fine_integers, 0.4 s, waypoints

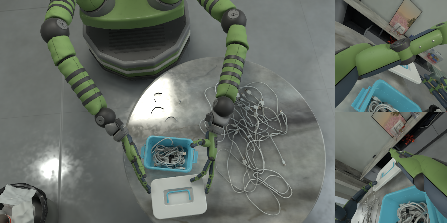R 913 88 618, 21 95 -23, 96 -24 -14, 31, tips 62 122 85, 27 162 112, 4 174 119. L 942 176 605, 31 -85 -42, -93 -37 7, 105, tips 144 -20 46, 23 -110 144, -3 -169 123. Camera 1185 122 1777, -36 1 -93, 9 100 -3
91284,8780,61823,-16082,-11187,-11413,3066,6245,12218,8489,2746,16182,11197,423,17386,11863,94215,17567,60465,18541,-11948,11252,10462,14421,-1987,4557,2321,-10983,14371,-313,-16914,12341

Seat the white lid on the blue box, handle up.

87199,9218,62038,-15639,-11522,-11038,2799,6295,12190,8426,2753,16185,11193,635,16988,12323,90733,16805,60627,18492,-11899,11350,10821,14441,-1971,4523,2321,-11083,14371,1680,-17657,11451
